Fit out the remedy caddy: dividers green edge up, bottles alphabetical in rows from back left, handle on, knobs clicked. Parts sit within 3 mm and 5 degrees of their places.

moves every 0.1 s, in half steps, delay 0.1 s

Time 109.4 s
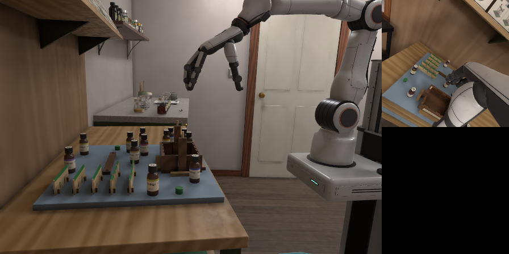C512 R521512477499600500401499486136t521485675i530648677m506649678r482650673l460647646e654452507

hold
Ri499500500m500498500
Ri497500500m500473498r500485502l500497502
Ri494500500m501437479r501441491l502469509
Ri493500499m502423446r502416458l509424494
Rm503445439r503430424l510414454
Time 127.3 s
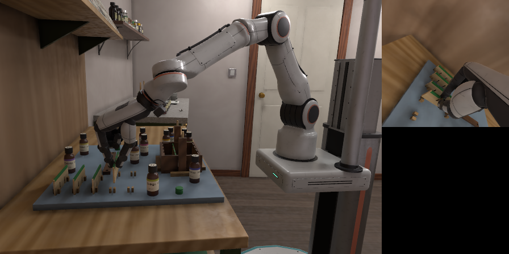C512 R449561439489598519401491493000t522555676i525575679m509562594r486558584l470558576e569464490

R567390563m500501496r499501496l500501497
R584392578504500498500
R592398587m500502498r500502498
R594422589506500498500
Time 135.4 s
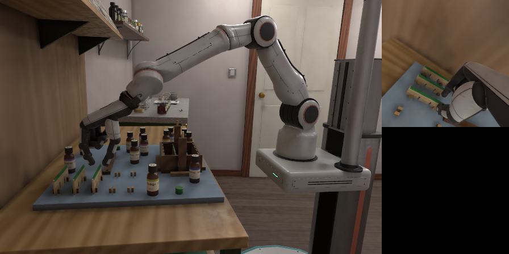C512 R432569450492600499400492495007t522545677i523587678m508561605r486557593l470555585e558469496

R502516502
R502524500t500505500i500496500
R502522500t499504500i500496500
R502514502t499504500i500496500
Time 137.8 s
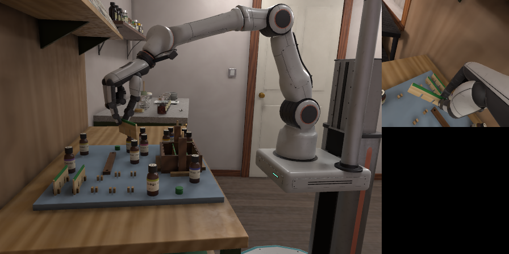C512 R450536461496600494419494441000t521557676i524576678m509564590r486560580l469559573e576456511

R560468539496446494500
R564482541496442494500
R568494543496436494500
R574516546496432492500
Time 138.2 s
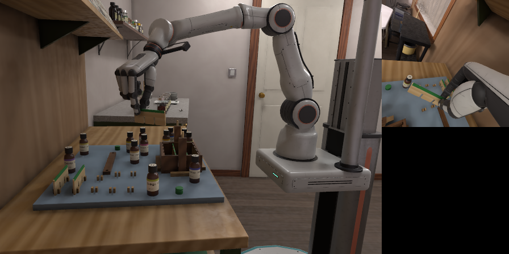C512 R464532470500600492451494413000t521557676i524576678m509564589r486561580l469559572e577456515

R578546548496430492500
R574576546498434492500
R560596539498444492500
R543590526498460492500
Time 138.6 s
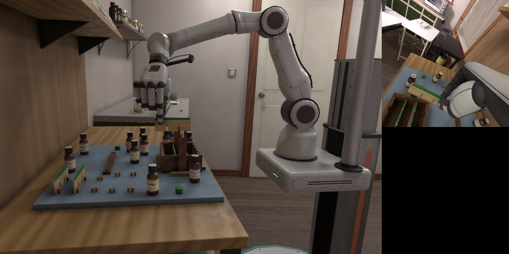C512 R479546479505600493496493400000t521557676i524576678m509564589r486561580l469559572e571458518

R525570515500480492500
R512540507500492494500
R506518502
hold
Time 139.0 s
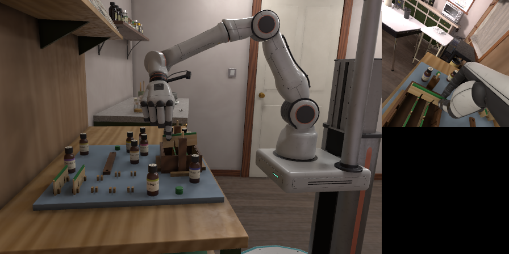C512 R482557480509599493505492400000t521557676i524576678m509564589r486561580l469559572e566461518

hold
R502498502
hold
R502500502
R504506502498504500500
R504516504496508500500
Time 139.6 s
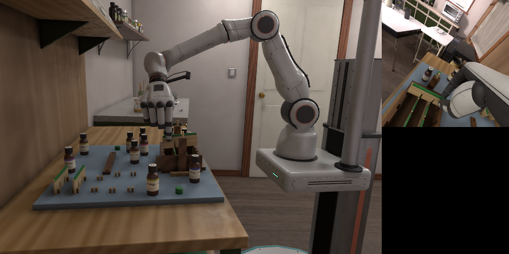C512 R482557480510599493505492400000t521557676i524576678m509564589r486561580l469559572e566461518

R504518506
R502516504
R500510500
R498504500
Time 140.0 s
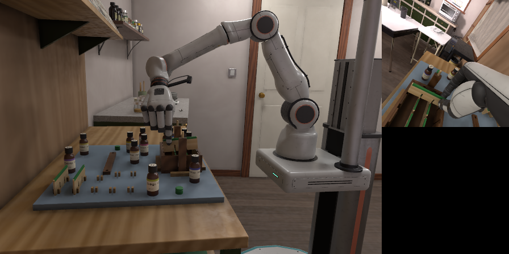C512 R482561481510599491501491400000t521557676i524576678m509564589r486561580l469559572e565461519

R498500500
R500502502500500502500
R504502502500500506500
R506502502498500510500
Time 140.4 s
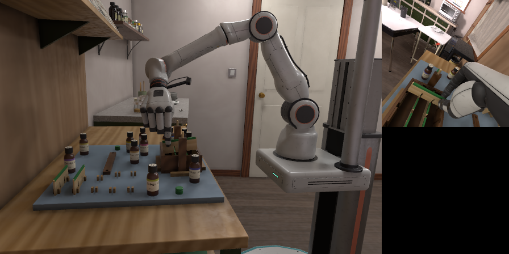C512 R482562481509599491502491400000t521557676i524576678m509564589r486561580l469559572e566461519

R506502500498500510500
R506504502500500510500
R506504500500500508500
R506506502
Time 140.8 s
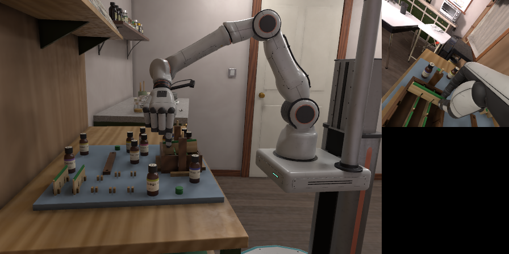C512 R482563481502599490502490401000t521557676i524576678m509564589r486561580l469559572e569459519

R504508502
R502510502
R502508500
hold
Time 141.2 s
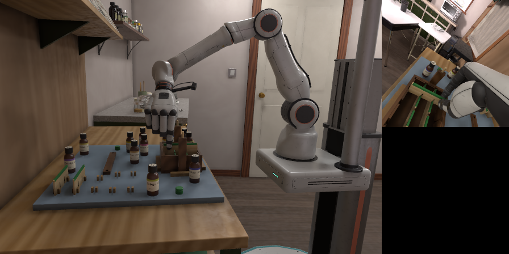C512 R483565481501599490502490401000t521557676i524576678m509564589r486561580l469559572e569459519

hold
hold
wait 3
R504498500
hold
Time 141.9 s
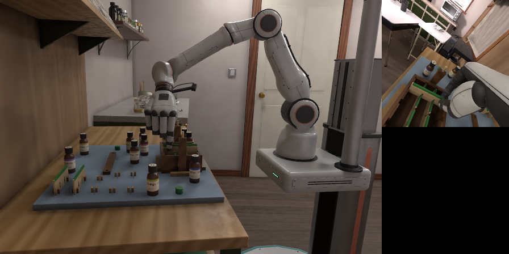C512 R483565481501599490502490401000t521557676i524576678m509564589r486561580l469559572e569459519

hold
hold
R502508502
R502518502
R502526500t503515495
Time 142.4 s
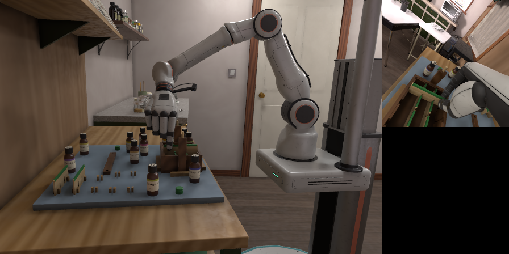C512 R483566481501599490502490401000t521557676i524576678m509564589r486561580l469559572e568460519

R500526500
R502520500
R502512502
hold
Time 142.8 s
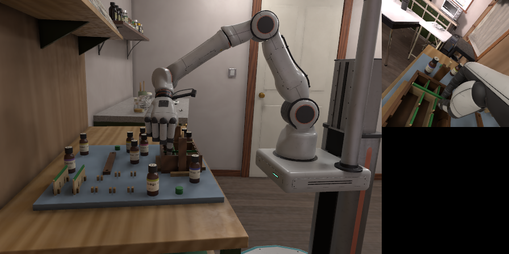C512 R483571481501599490502490401000t522557676i524576678m509564589r486561580l469559572e566461519

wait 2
R502500500t501508498i501492498
Rt501500500i500499500
Rt500499500i500501500
Rt500498500i500501500
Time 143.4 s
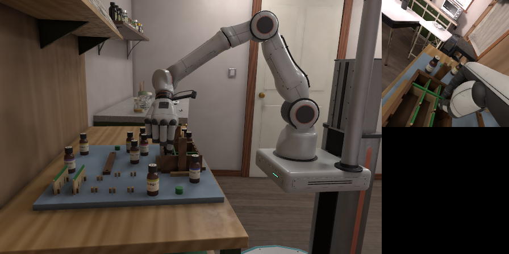C512 R483572481501599490502490401000t522556677i523577678m509564589r486561580l469559572e566461519

R502496502i500502499
R502490502t500498500i499503500
R502476500t500492500i499509500m500498504r500497504l501498503
R502464500m500499505r500498504l501497505
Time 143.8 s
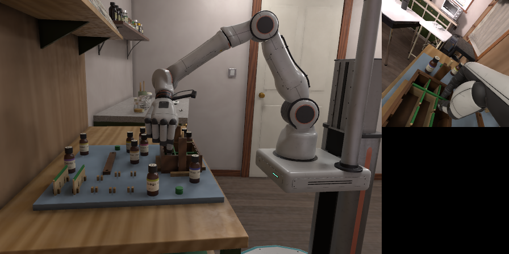C512 R483571481501599490502490401000t521553676i523580678m509564590r486561580l469559572e567460519

R500456500500502502500i499506500m500498510r500497509l501497508
R494456496500506500500m500500507r500500506
R477472483500520500500t500499500r500499504
R456490468500534500500m499500503r500500503l500500502
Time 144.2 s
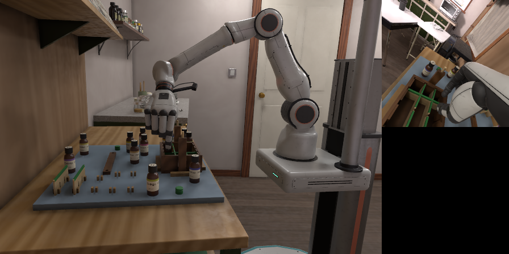C512 R481562480500599490499490401007t521546676i522587678m509562599r486558588l470556581e570459518

R432498453500550500500m499500503l500500503
R415498440500562500500m500500503r500500503
R409498435500568502500m500500503r500500503l501500502
R411496438502566504500m500500503r500499502
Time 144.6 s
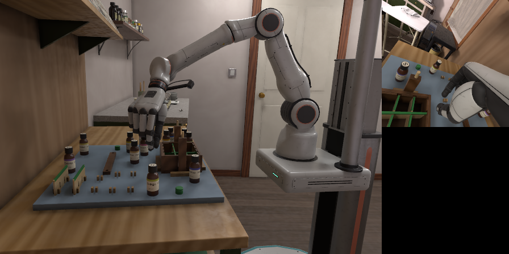C512 R465562469499600491460491409008t521546676i522588678m509562603r486558592l469556584e568460514

R425496446502558506500r500499502
R436496455500550506500
R442496459500546506500
R446498461500542506500
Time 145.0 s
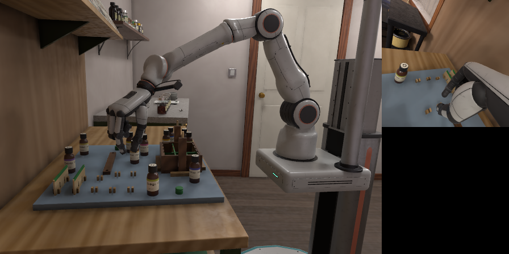C512 R449562458496600493427492432008t521546676i522588678m509562605r486557594l470556584e565462508

R452498464502536504500
R456496468502532504500
R458496468502532504500
R457498470500532504500
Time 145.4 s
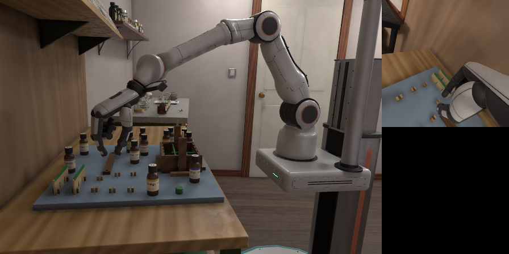C512 R439561451494600495412493453008t521546676i522588678m509562605r486557594l470556584e561465503

R455502470500532504500
R455510470502534502500
R454514468502534502500
R454516468502534504500
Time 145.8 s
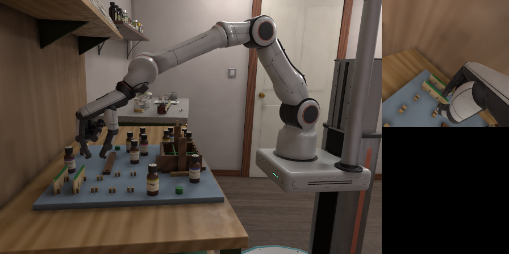C512 R429563444493600496403493476008t521546676i522588678m509562605r486557594l470556584e555472496

R463524474502528504500
R475528483502520502500
R486518493502510502500
hold
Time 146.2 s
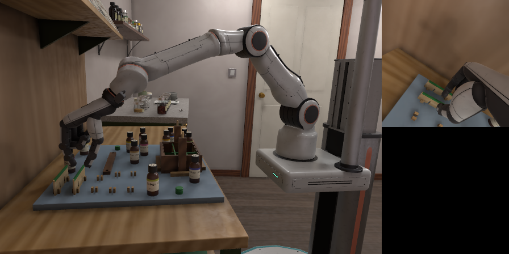C512 R422568439493600498400493494008t521546676i522588678m509562605r486557594l470556584e549479490

hold
hold
R502516502t500504500i500496500
R502528502t500505500i500495500
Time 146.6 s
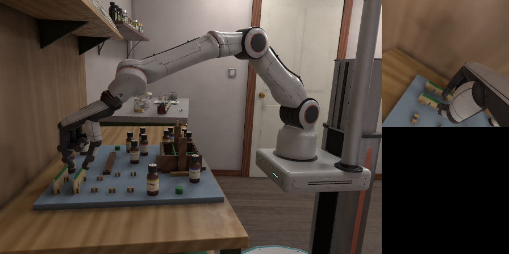C512 R421568439492600498401492494007t521546676i522587678m509562605r486557594l470556584e549479490

R502530500i500495500
R502518500t500504500i501495500
Rt500504500i501495500
Rt500504500i501495500
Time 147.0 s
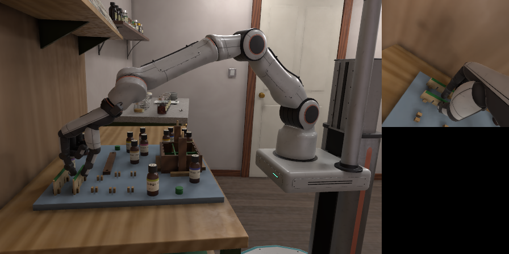C512 R421574438492600499401492494000t521552677i523581678m509562605r486557594l470556584e548480489

R502498504t500504500i500495500
Rt500504500i500495500
Rt500502499i500497499
R502498502t501508497i502491496m500500498r500500497l500500498
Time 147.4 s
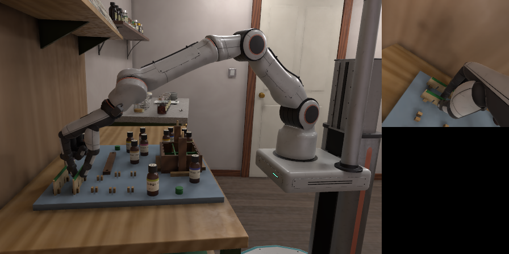C512 R421574438492600498401492494000t522555677i523577679m509562605r486557594l470556584e548480489

R502496502t501514495i502486494m500500495r500500496l501500496
R502492502t502516495i503485494r500500496
R502478502t501515495m500500495r500500496l501501496
R504460502i503485494m500500496r500500496l501501496
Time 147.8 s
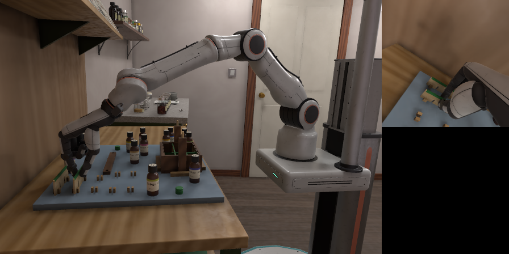C512 R421574439492600499401492494000t522556676i524576678m509562600r486557590l470556581e548480489

R512432509500494500500m500500496r500500496
R525412519500486500500m500500496r499501496l500501497
R542418534500474502500m500500496r499501496l500501497
R558438545500464502500m500500496r499501496l500501497
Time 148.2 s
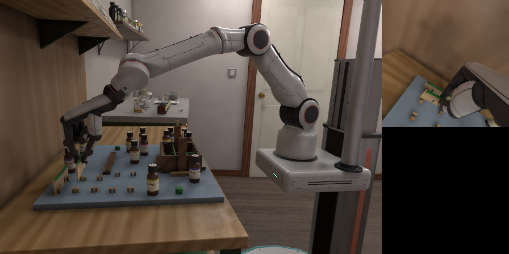C512 R425559441491600498401491487000t522556676i524576678m509562595r486557585l470557576e556471495

R562462551502462500500m500500496r500501497l500501497
R558480547502464500500
R556496543500464498500m500501497r500502498l500501498
R556498545500466498500
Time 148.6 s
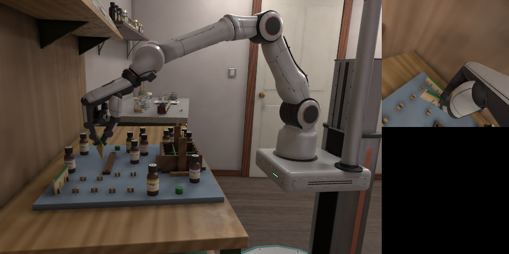C512 R437552450489599498409489461000t522556676i524576678m509562591r486558581l469559573e567462504

R556498545500466498500
R556498545500466500500m500501499r499502499
R556500545500464500500
R560500547500462498500
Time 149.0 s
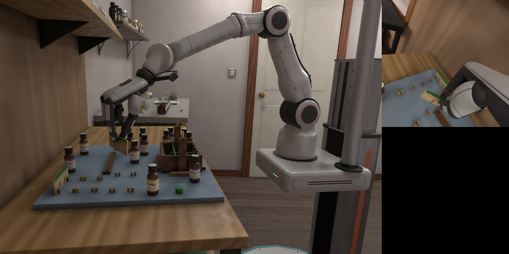C512 R449552459489599496422489439000t522556676i524576678m509564589r486560580l469559572e574457510

R566500551500458498500
R573500558502454500500
R583500564502448500500
R593500571502442498500
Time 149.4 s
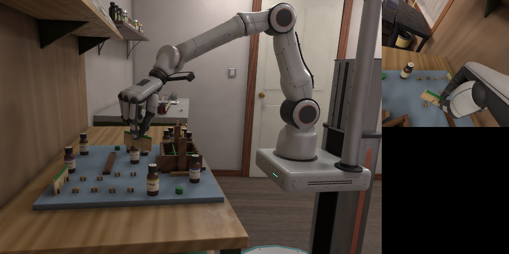C512 R463552470488599495445489417000t522557676i524576678m509564589r485561579l469559572e581454516

R596502575502438498500
R598502577502438498500
R589502568504444498500
R571500556504456496500
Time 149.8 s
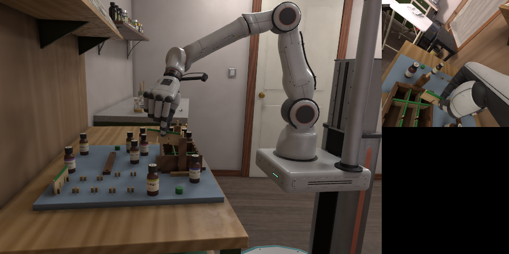C512 R483552485488599491487490401000t522556676i524576678m509564589r485561579l469559572e586453519

R550508538502468494500
R525518519502484494500
R510520508502494494500
R504512502
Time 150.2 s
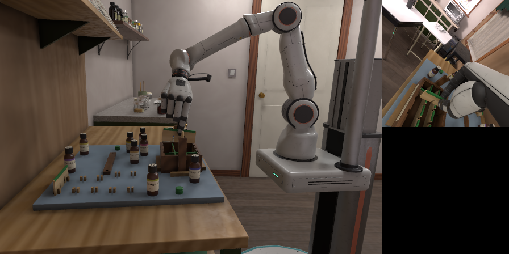C512 R492555492489599491506491401000t522557676i524576678m509564589r485561579l469559572e586453520

hold
hold
hold
R502506502500504500500
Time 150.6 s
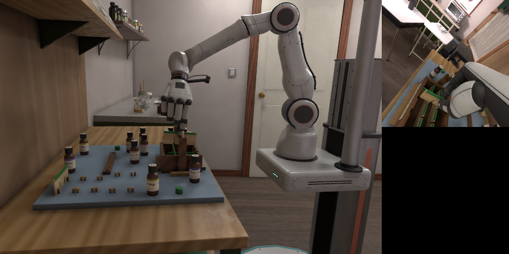C512 R492556492491599491506492401000t522557676i524576678m509564589r485561579l469559572e585453520

R502514502500508502500
R502518500
R502514500
R504510500t502514495
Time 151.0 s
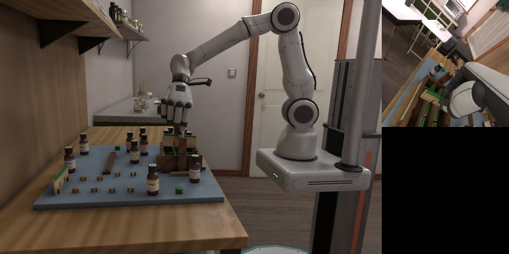C512 R492559492490599491503492400000t522557676i524576678m509564589r485561579l469559572e585453521

R506504500
R504502500
R502502502500500498500
R500504502500500494500
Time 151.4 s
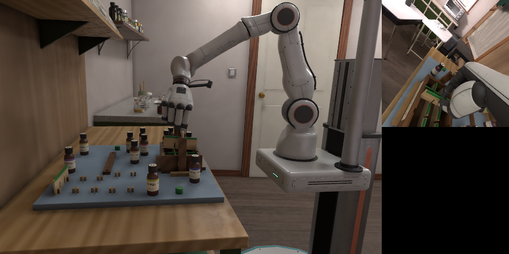C512 R493560492490599491503492400000t522557676i524576678m509564589r485561579l469559572e585453521

R498504500500500492500
R498506500500500492500
R498508500502500492500
R498508500502500494500
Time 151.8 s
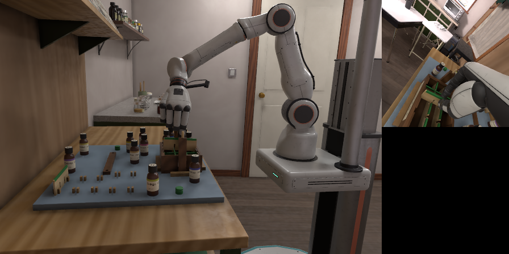C512 R492562492496600492502492400000t522557676i524576678m509564589r485561579l469559572e580455521

R498508500500500496500
R500510502
R500510502
hold
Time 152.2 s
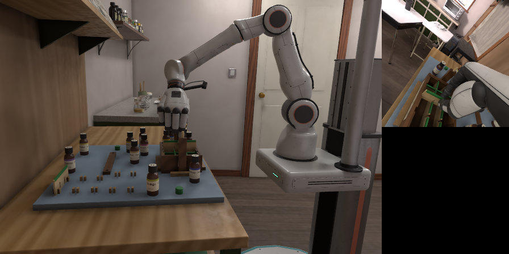C512 R492564492499600492502492400000t522557676i524576678m509564589r485561579l469559572e578455521

R502502500
hold
hold
R502506500
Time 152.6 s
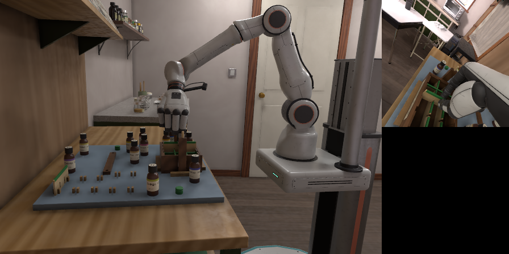C512 R492565492498600492502492400000t522557676i524576678m509564589r485561579l469559572e578455521

R502518500
R500526502
R500526502
R502520500
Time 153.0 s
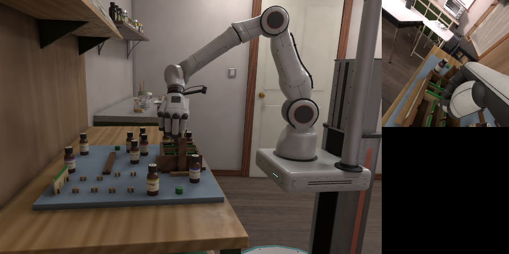C512 R491570492498600492502492400000t522557676i524576678m509564589r485561579l469559572e575456521

R504514500
hold
hold
hold
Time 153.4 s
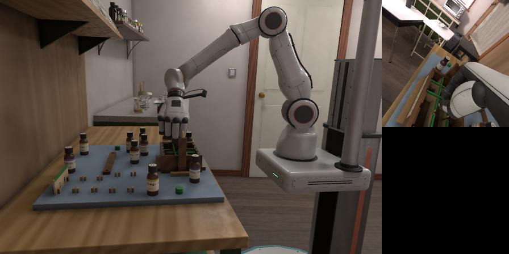C512 R492572492498600492502492400000t522557676i524576678m509564589r485561579l469559572e575457521

R500500500t501507498i501492498
Rt499500500i500499500
Rt500499500i500501500
Rt500498500i500501500
R502496502i500502499
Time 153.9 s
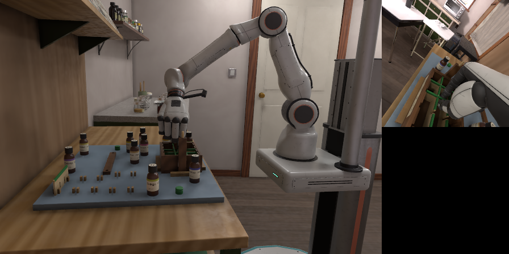C512 R491572492498600492502492400000t522555676i524577678m509564589r485561579l469559572e574457521

R502490502t501498500i500503500
R502476500t500492500i498510500m500498506r500500504l501498505
R502462500m500499506r500499506l500498504
R498456500500502500500i498506500m500498511r501495507l501497508
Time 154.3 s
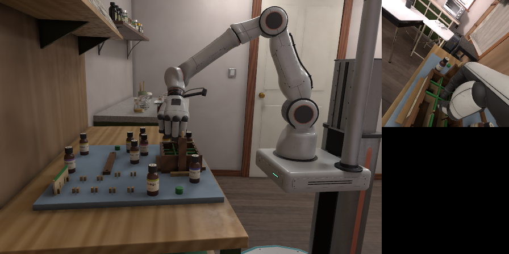C512 R491568492498600492502492400002t522550676i523584678m509563592r486560582l469558574e577456521

R490458496500506498500m500500506r500498507l501499504
R469474482500518498500m500501506r500501505
R444492467500530500500m500500503r500501505l500500502
R418500454500544500500m500500503r500500503l500500502
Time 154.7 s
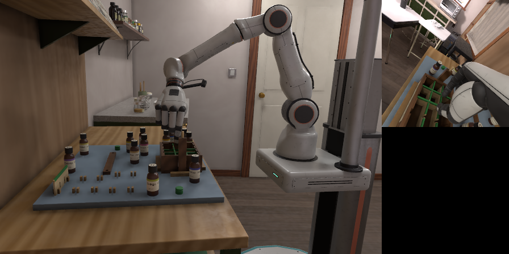C512 R487561489498600492492492401008t522546676i522588678m509563600r486559590l470556580e577456520

R399500445500554502500m499500503l500500502
R391498439500560502500m499500503r500499502l501500502
R389498439498560504500l501500502
R393498441498558506500l501500502
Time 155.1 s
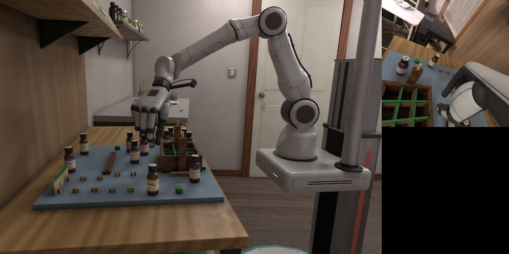C512 R465562477498600494454494411008t522546676i522588678m509562604r486557593l470556582e570459516

R399498443500556506500m500500501l500499502
R410496450500548506500
R422496456500542506500i501500500
R428496460500540506500
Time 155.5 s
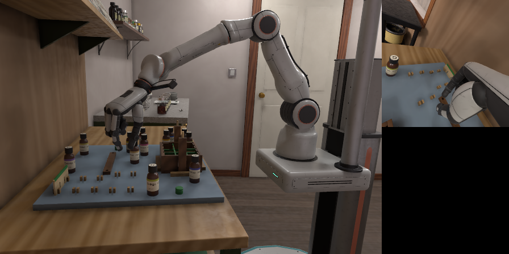C512 R443562466497600495424494435008t522546676i522588678m509562605r486557594l469555585e562463510

R432496461500538506500
R434496461500536506500
R434498463500536506500i499500500
R434500463502534504500
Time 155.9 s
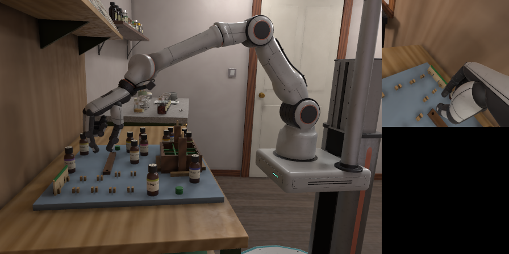C512 R428561458495600496409493458008t522546676i523587678m509562605r486557594l469555585e555470504

R430506461502536504500
R424514460502540504500
R434524465500536504500
R449532471500528504500
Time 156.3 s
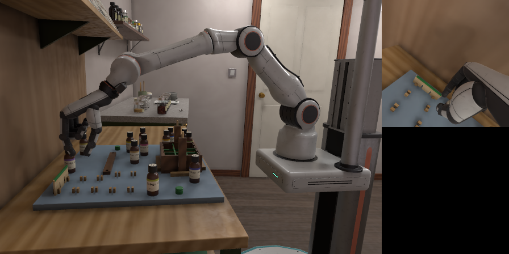C512 R413564450494600497401493484008t522546676i522588678m509562605r486557594l469555585e543483495

R473528487502516504500
R490514496
R498502500
hold
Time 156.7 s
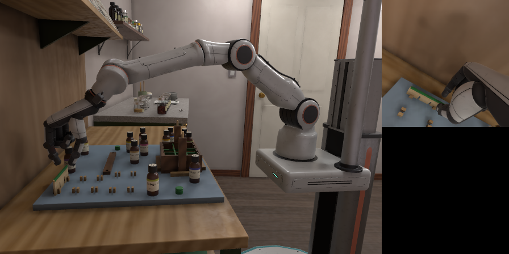C512 R408568447493600499400492494008t522546676i522588678m509562605r486557594l469555585e540488492

R502500502
hold
R502500502t500502500i500497500
R502512502500502500500t499504500i500495500
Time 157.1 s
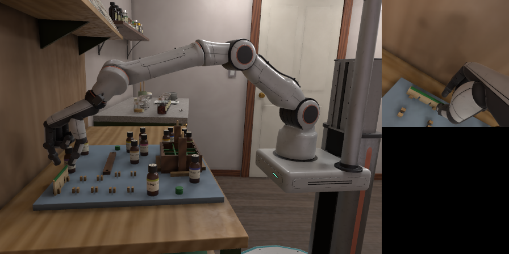C512 R408569447492600499401492494008t522546676i522587678m509562605r486557594l469555585e540488492

R504524502i500495500
R504526502t500504500i501494500
R502518502t500504500i500495500
Ri500494500
